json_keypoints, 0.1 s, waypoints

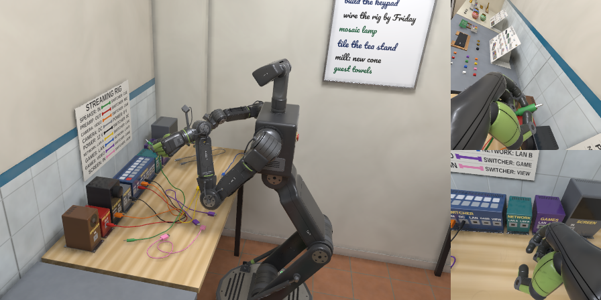R 472 -211 957, 13 46 -88, 95 -31 -2, 11, tips 17 28 106, 17 65 108, 7 43 74, -10 40 66, -21 39 59. L 494 292 1176, 93 3 -36, 3 -100 1, 0, tips 18 -34 107, 19 -54 108, 7 -45 63, -10 -43 56, -22 -41 51. Base. Camera -81 1621 1826, 18 -89 -42, -98 -21 4
{"right": {"points": [455.6, -266.4, 1061.7, 456.9, -206.2, 956.8, 486.4, -215.7, 956.3], "thumb": [17.4, 28.4, 106.5], "index": [17.4, 65.3, 108.0], "middle": [6.7, 43.4, 74.3], "ring": [-9.6, 40.2, 66.0], "little": [-21.1, 39.1, 59.3]}, "left": {"points": [382.1, 288.9, 1220.0, 494.2, 281.8, 1176.4, 493.5, 302.2, 1176.3], "thumb": [18.3, -34.2, 106.5], "index": [18.9, -54.0, 108.2], "middle": [6.7, -45.2, 62.6], "ring": [-10.3, -42.9, 56.1], "little": [-21.9, -41.4, 50.7]}, "base": [0.0, 0.0, 0.000]}

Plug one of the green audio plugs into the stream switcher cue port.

{"right": {"points": [456.7, -265.2, 1062.4, 457.0, -205.4, 957.2, 486.7, -214.7, 956.6], "thumb": [17.2, 28.2, 106.6], "index": [17.1, 65.3, 108.0], "middle": [6.6, 43.7, 74.0], "ring": [-9.5, 40.2, 65.8], "little": [-20.8, 39.3, 59.1]}, "left": {"points": [382.5, 289.4, 1219.5, 494.9, 282.5, 1176.9, 494.3, 302.5, 1176.7], "thumb": [19.7, -52.5, 96.2], "index": [22.7, -35.3, 95.0], "middle": [6.7, -44.4, 63.2], "ring": [-10.6, -42.4, 55.7], "little": [-21.5, -41.4, 50.7]}, "base": [-0.6, -0.1, 0.000]}
